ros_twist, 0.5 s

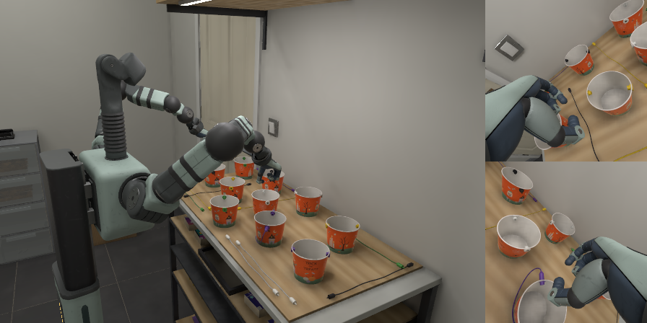R 501 -192 213, -1 17 -98, 100 0 -1, 14, tips 14 21 90, 14 58 92, 5 36 62, -8 33 55. L 501 187 217, 0 -17 -98, -100 1 0, 14, tips 14 -21 91, 14 -58 92, 5 -37 62, -9 -34 55. Base. Camera -235 -1083 677, 55 77 -32, 82 -57 2

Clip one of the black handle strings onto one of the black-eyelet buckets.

right_twist: {linear: {x: 0.001, y: 0.004, z: 0.000}, angular: {x: 0.00, y: -0.01, z: 0.00}}
right_gripper: {position: 0.014}
right_thumb: {thumb_x: 0.000, thumb_y: 0.000, thumb_z: 0.000}
right_index: {index_x: 0.000, index_y: 0.000, index_z: 0.000}
right_middle: {middle_x: 0.000, middle_y: 0.000, middle_z: 0.000}
right_ring: {ring_x: 0.000, ring_y: 0.000, ring_z: 0.000}
left_twist: {linear: {x: 0.000, y: 0.003, z: 0.000}, angular: {x: 0.00, y: 0.00, z: 0.00}}
left_gripper: {position: 0.013}
left_thumb: {thumb_x: 0.000, thumb_y: 0.000, thumb_z: 0.000}
left_index: {index_x: 0.000, index_y: 0.000, index_z: 0.000}
left_middle: {middle_x: 0.000, middle_y: 0.000, middle_z: 0.000}
left_ring: {ring_x: 0.000, ring_y: 0.000, ring_z: 0.000}
cmd_vel: {linear: {x: 0.027, y: 0.176}, angular: {z: 0.534}}
